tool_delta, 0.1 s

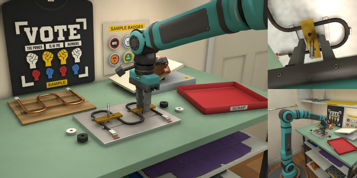R 38 396 928, 0 100 0, -56 0 83, 32. Camera 432, 1 34 94, 100 -2 0

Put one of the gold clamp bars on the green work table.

R500500500500500500468
